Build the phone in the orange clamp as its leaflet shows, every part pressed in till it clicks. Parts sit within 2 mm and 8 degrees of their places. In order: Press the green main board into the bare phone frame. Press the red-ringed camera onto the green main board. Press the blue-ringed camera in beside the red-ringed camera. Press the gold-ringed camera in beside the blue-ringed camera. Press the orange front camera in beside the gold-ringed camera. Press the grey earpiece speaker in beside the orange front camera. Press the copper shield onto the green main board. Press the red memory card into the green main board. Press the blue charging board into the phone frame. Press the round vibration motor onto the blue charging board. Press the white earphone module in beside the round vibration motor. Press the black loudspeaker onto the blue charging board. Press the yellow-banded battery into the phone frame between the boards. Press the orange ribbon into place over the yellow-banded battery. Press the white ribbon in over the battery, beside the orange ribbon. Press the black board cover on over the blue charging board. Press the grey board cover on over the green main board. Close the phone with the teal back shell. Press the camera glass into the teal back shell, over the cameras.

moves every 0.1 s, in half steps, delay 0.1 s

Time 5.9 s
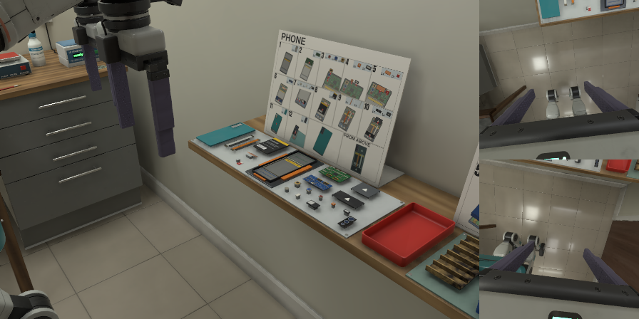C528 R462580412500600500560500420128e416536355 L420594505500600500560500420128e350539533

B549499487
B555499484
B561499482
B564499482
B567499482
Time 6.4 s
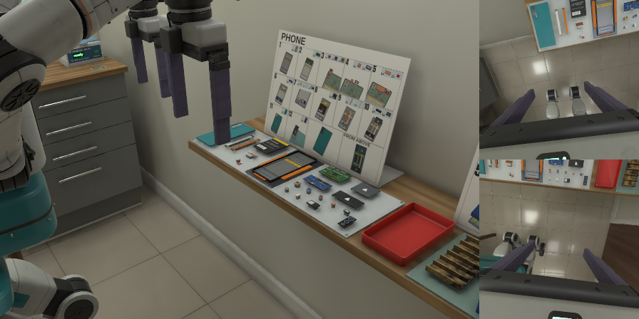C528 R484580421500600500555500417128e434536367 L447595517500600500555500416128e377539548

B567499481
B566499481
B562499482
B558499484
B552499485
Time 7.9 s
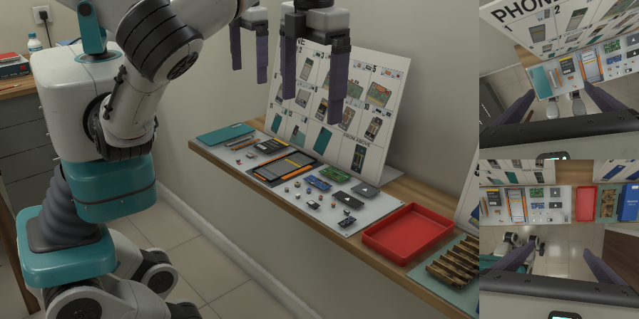C528 R529580436500600500546500411128e475536389 L503595535500600500545500411128e440539575

hold
hold
R501500496502502501500
R501502492504508499500
R500502487505514497500
R500504481507518498500
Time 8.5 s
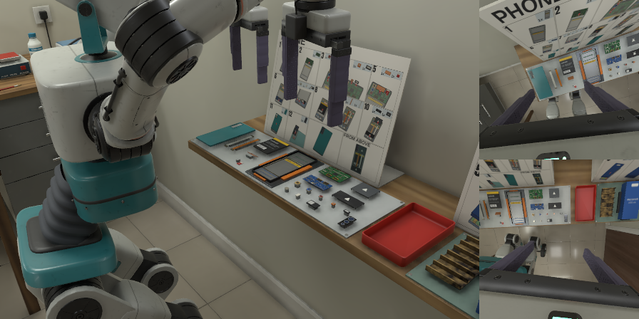C528 R529580435500600502542502409128e475536388 L503595535500600500545500411128e441539575

R499506478511522499500
R500510475515524501500
R500512475516528501500e494542462
R502516475518532504500e496550461
R501520479520536505500e496556461
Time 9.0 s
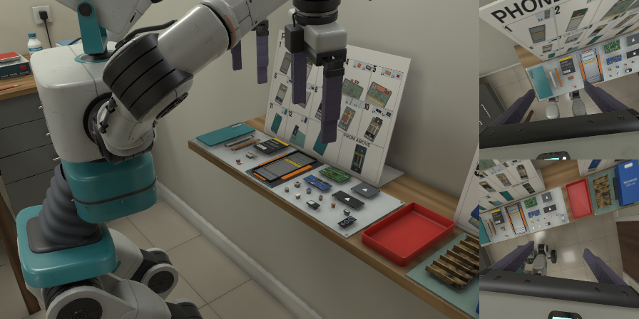C528 R529582428503599514520514403128e472544379 L503595535500600500545500411128e441539575

R501524485521536507500e498564461
R503528492523536508500e503570465
R505532504526536511500e510576470
R505532516526534515500e518582477
R505532529526532517500e529582489
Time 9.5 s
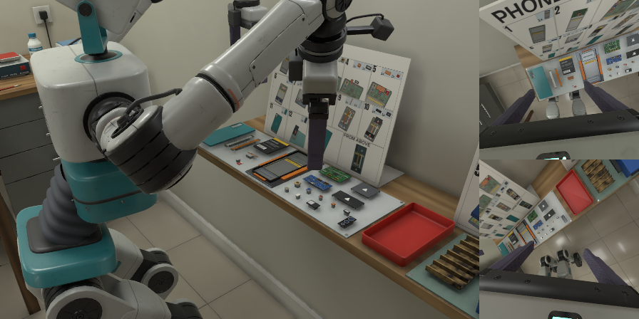C528 R530590427504593536484536408128e472563369 L503594535500600500545500411128e441539575

R504530544523530518500e536582500
R503524560523526518500e545582509
R503520571523520520500e550578521
R503516584519512519500e559566533 Le497496501
R503516590514502513500e565556545
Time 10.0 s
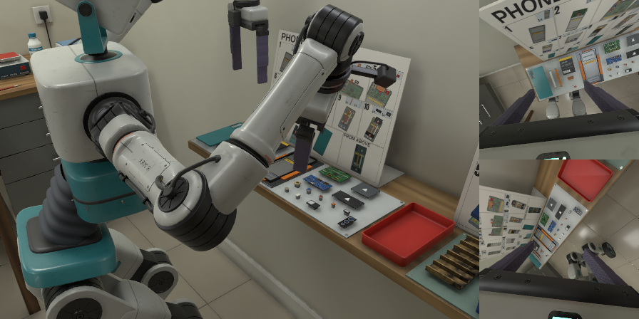C528 R531597442499583555456549425128e483586369 L503594535500600500545500411128e441539575

R502516600508490507500e570546555
R504526594501480503500e565524558
R504532582496472494500e552510552
R506538570494464487500e543498546
R507542559491462484500e536490542
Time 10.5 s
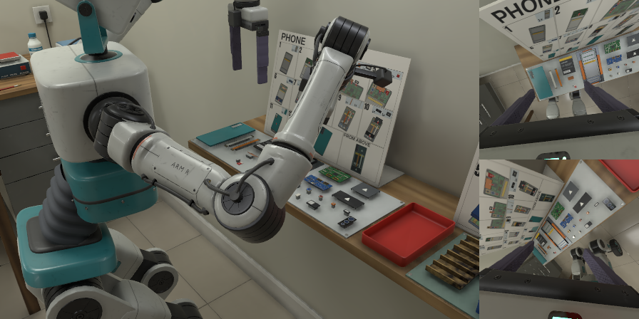C528 R532604466487582555468549419128e501595384 L503595535500600500545500411128e440539575

R508544551489462483500e533486541
R506544544487462483500e532480543
R506540538485462482500e528478541
R508538532486464480500e525474538
R509536529483464482500e519470536 Le500498500
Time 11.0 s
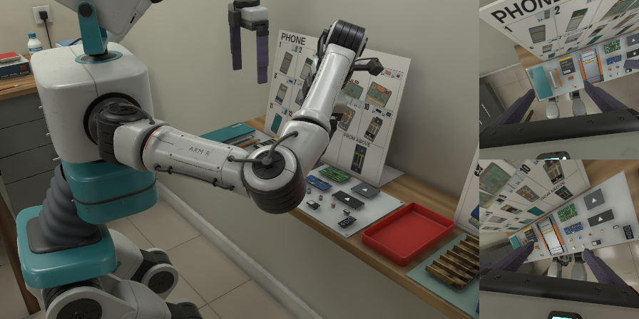C528 R534614478483590540503541409128e510591396 L503595535500600500545500411128e440539575

R510532520483466482500e518468536
R512526515483470482500e514468532
R514524509482472483500e511470529
R515520505484474486500e509470529
R516516501484478486500e506468525
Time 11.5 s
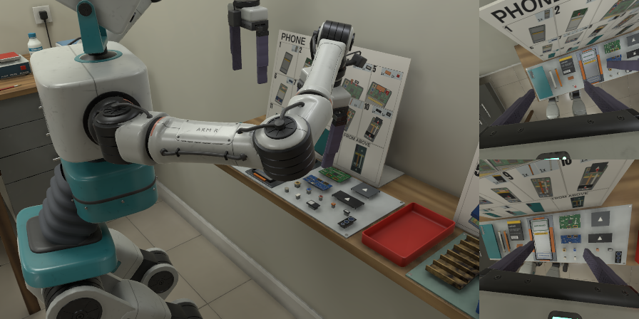C528 R537623483489598518540521411128e515583406 L503595535500600500545500411128e440539575

R515512499486480487500e505470523
R514510496487482489500e504474520
R515508494488486492500e503482516
R512506496490490492500e502484513
R510504497492492493500e501484511
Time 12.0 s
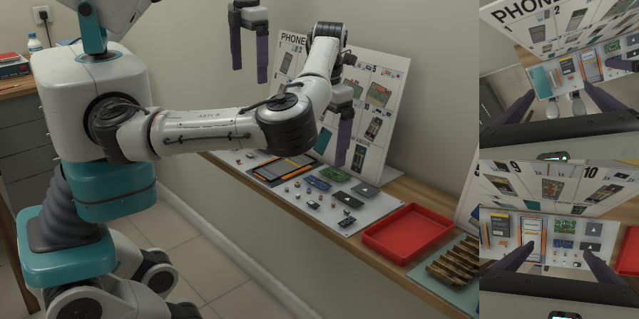C528 R541626483497600505555506417128e516576411 L503595535500600500545500411128e440539575

R507502498495494496500e500490506
R505500497497496497500
hold
R500500500500500500500
hold
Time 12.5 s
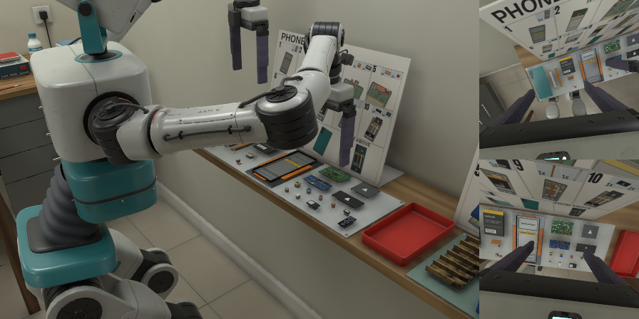C528 R543627482500600500560499420128e517573413 L503595535500600500545500411128e440539575

hold
R507510504500500500464 L482500509
R518524510 L462500519
R530538518 L437500529
R538548524500498500500 L419498538
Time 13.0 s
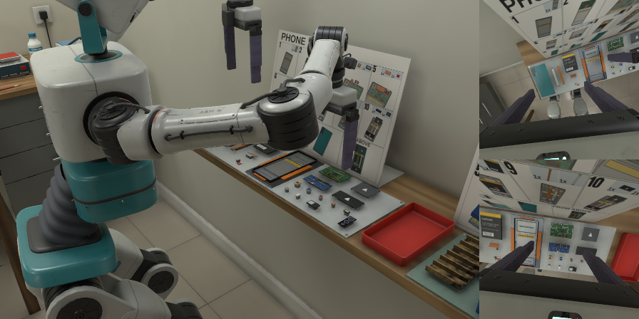C528 R546630483500600500560500420128e517574414 L498595538500600500545500411128e437538579

R535542522 L411498544
R525530515 L409500543
R513516506 L409500543e423504554
L409498545e420508549
L409498545e419514546
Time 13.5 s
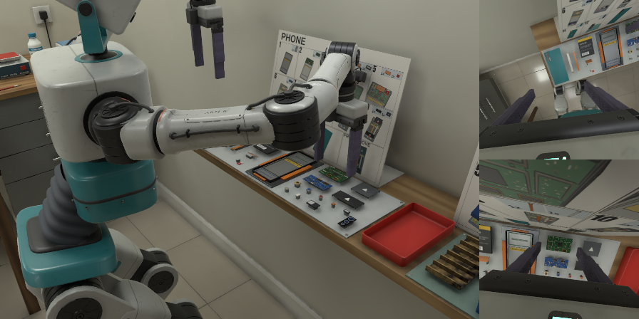C528 R552639487500600500560500420092e519578421 L474595550501600500545499411128e418538596

R500498500 L409500543e420520543
L409500543e419526538
L409500545e418532536
L409500545e420538532
L409498543e419544527
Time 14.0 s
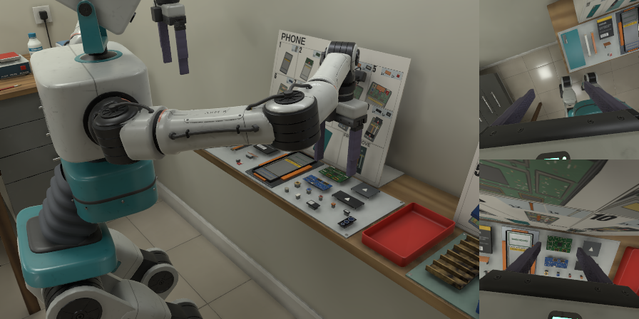C528 R552638487500600500560500420092e519578420 L452595561501600500545499411128e395545608

L409498543e421550522
L414498543
L429500535
L450500523
L475498513
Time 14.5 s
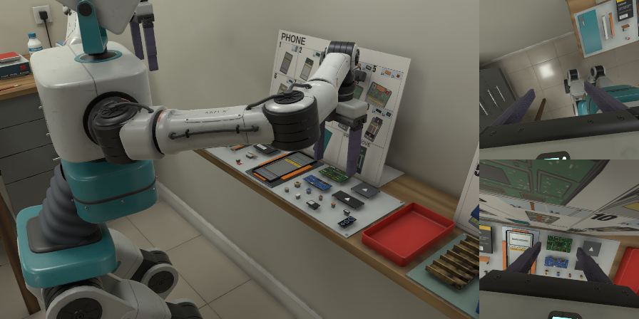C528 R552638487500600500560500420092e519578420 L428595573501600500545499411128e374559614

hold
L499500502
hold
hold
hold
R503518503500500500490
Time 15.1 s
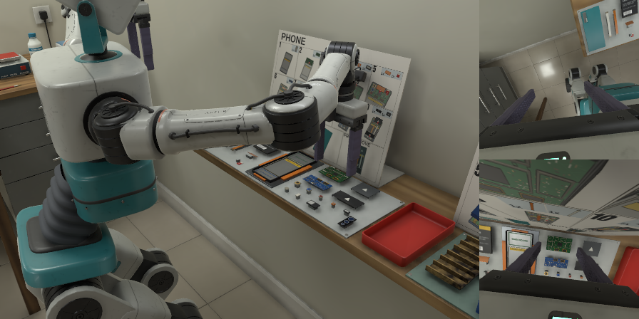C528 R552638487500600500560500420092e519578420 L426595574500600500545500411128e372561614

R506534506
R505532504
R502518501
R500508500
hold
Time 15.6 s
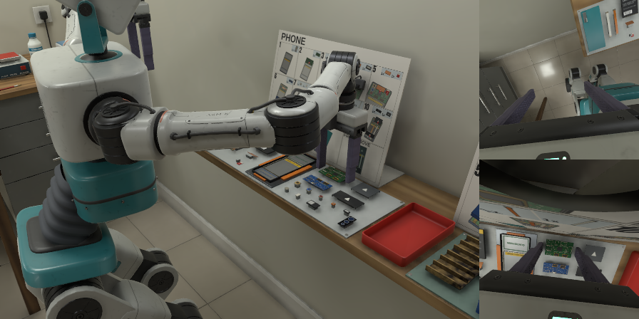C528 R553644488500600500560500420082e520580421 L426595574500600500545500411128e372561614

hold
R500500500502500501484
hold
hold
hold
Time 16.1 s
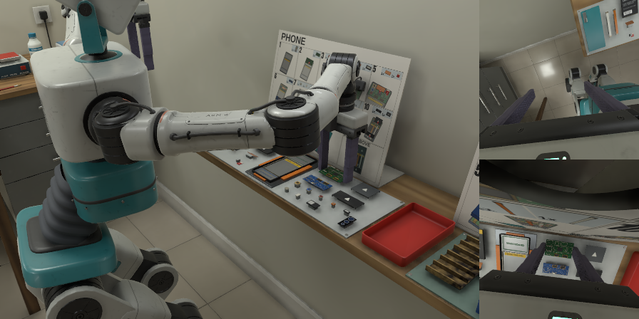C528 R553644488500600501560501420069e520581421 L426595574500600500545500411128e372561614

R500488500
R497478501
R489472513498500499500
R476474528
R461484548
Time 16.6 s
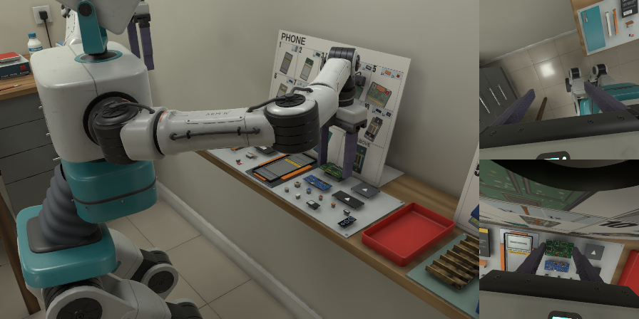C528 R552641489500600500560500420069e520579422 L426595574500600500545500411128e372561614

R450494561e504488539
R444500565e504490546
R447502564e502494545
R457508553
R471512537
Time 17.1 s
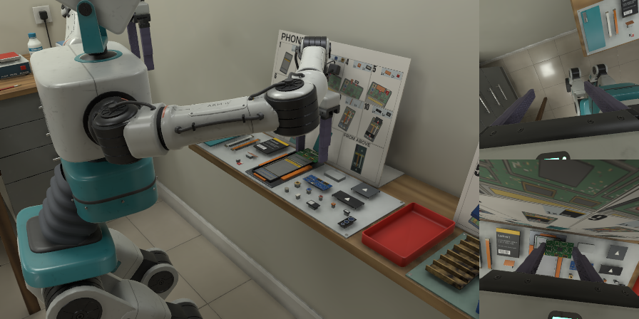C528 R539639505500600499560499420069e521577433 L426595574500600500545500411128e372561614

R483516518
R494516504
R500514500
R502508501
R500504500
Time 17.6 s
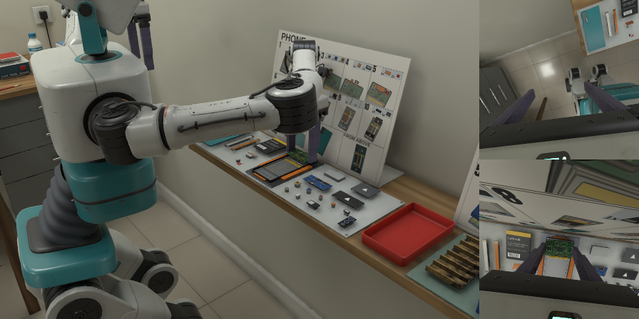C528 R535642510500600500560500420069e521578436 L426595574500600500545500411128e372561614

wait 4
R500500500500500500510
R500500500500500500505
hold
hold
hold
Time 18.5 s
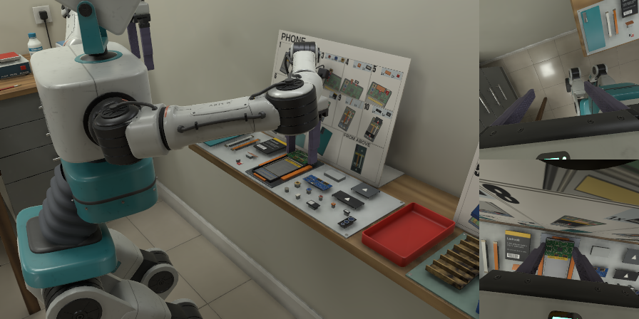C528 R535643510500600500560500420070e521578436 L426595574500600500545500411128e372561614

hold
R500498500
R500494500
R500492500500500500460
R499496502500500500460
R499500502500500500460
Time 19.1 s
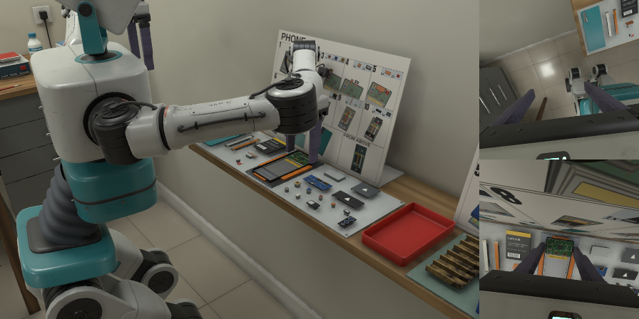C528 R535642510500600500560500420074e521578436 L426595574500600500545500411128e372561614

hold
hold
R500500500500500500460
R500500500500500500466
hold
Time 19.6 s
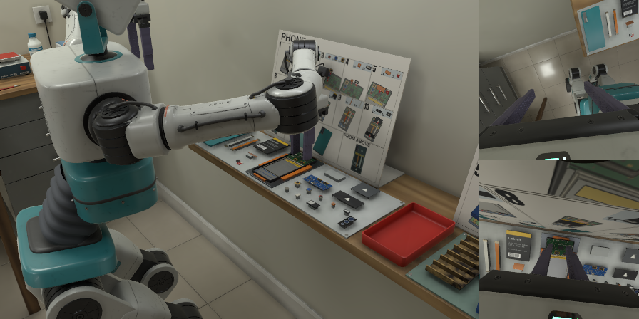C528 R535642510500600500560500420034e521578436 L426595574500600500545500411128e372561614

hold
hold
hold
hold
R500504500
R500512500
